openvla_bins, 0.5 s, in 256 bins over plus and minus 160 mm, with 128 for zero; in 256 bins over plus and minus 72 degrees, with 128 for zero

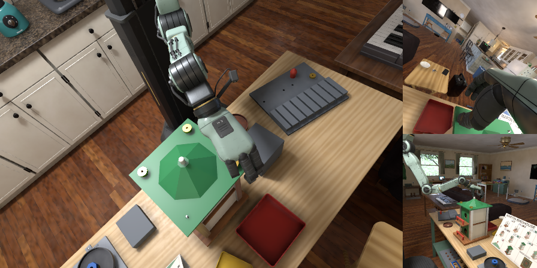R 107 78 599, 30 67 68, 41 56 -72, 45, tips 23 20 149, 31 83 150, 9 84 150, -13 49 80. Base. Camera 915, -18 -50 -85

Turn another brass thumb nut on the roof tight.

115 144 119 128 128 128 72 125 133 127 128 128 128 128 128 128 128 128 128 128 128 128
